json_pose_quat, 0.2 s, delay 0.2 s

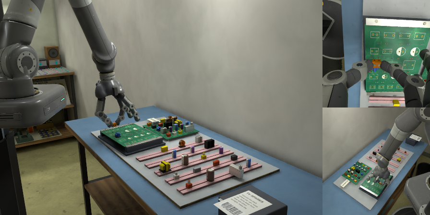R 303 263 903, 5 3 -100, 80 60 6, 12, tips 0 -18 175, 30 95 176, 0 18 178, -30 95 176. Base. Camera 580 -985 1301, -6 96 -27, 100 5 -3
{"arm": {"position": [0.303, 0.263, 0.903], "rotation": [0.016, 0.447, 0.894, 0.024], "gripper": 0.012, "thumb": [0.000, -0.018, 0.175], "index": [0.030, 0.095, 0.176], "middle": [0.000, 0.018, 0.178], "ring": [-0.030, 0.095, 0.176]}, "base": [0.000, 0.000, 0.000]}

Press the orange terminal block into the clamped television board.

{"arm": {"position": [0.267, 0.302, 0.888], "rotation": [0.014, 0.443, 0.896, 0.027], "gripper": 0.000, "thumb": [0.000, 0.004, 0.165], "middle": [0.000, -0.018, 0.159], "ring": [-0.030, 0.094, 0.176]}, "base": [0.000, 0.000, 0.001]}
